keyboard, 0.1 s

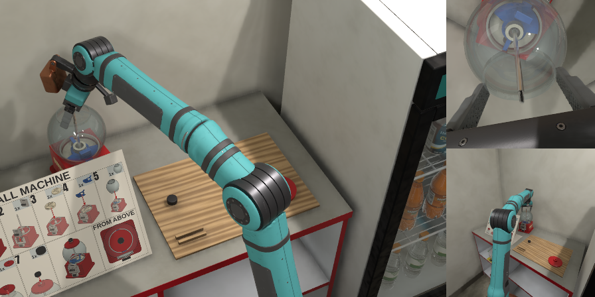R -379 1316 1399, -37 92 10, -25 0 -97, 91. Base. Camera 1569, 1 72 69, 100 -2 0

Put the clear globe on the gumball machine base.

> z19
